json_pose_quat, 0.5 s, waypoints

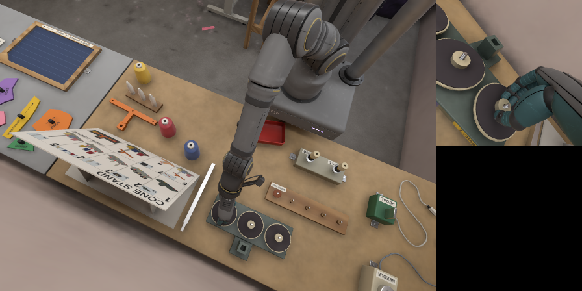R 551 -68 44, 0 0 -100, 99 12 0, 18, tips 13 25 104, 18 55 105, 4 56 105. Base. Camera 620 -101 761, -35 -10 -93, -40 91 5
{"arm": {"position": [0.551, -0.068, 0.044], "rotation": [0.000, -0.663, -0.749, -0.001], "gripper": 0.018, "thumb": [0.013, 0.025, 0.104], "index": [0.018, 0.055, 0.105], "middle": [0.004, 0.056, 0.105]}, "base": [0.000, 0.000, 0.000]}

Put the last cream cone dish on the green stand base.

{"arm": {"position": [0.550, -0.068, 0.041], "gripper": 0.003, "thumb": [0.013, 0.031, 0.102], "index": [0.017, 0.051, 0.104], "middle": [0.004, 0.054, 0.104]}}
